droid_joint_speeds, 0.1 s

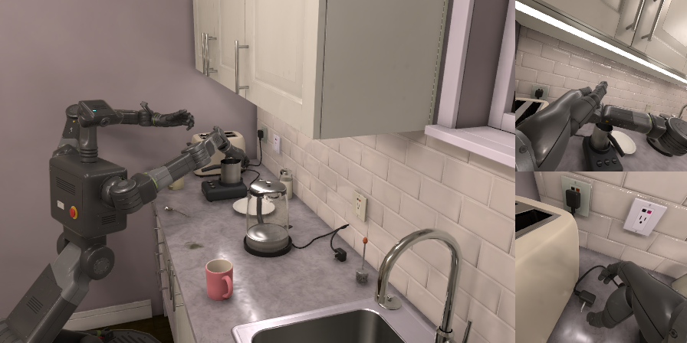R joints 111 2 -112 41 -96 56 -94, 762 -37 73, 21 34 -92, 85 -53 0, 66, tips 15 7 124, 23 87 126, 6 88 125, -10 40 66, -22 39 60. L joints 137 46 -122 96 26 27 142, 519 45 291, -18 -90 -41, -83 36 -43, 0, tips 64 -95 80, 23 -80 105, 5 -84 111, -13 -78 105, -32 -68 91. Torso joints 218. Base. Camera -751 -1546 800, 70 63 -33, 67 -74 0

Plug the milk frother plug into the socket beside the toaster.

[-0.07, -0.05, 0.02, -0.13, 0.04, -0.01, -0.18, 0.31, 0.000, 0.000, 0.000, 0.000, 0.000, 0.000, 0.000, 0.000, 0.000, 0.000, 0.000, 0.000, 0.000, 0.000, 0.000, 0.02, -0.02, -0.03, -0.05, -0.03, 0.09, 0.02, 1.00, 0.000, 0.000, 0.000, 0.000, 0.000, 0.000, 0.000, 0.000, 0.000, 0.000, 0.000, 0.000, 0.000, 0.000, 0.000, 0.000, 0.000, 0.000, 0.00]
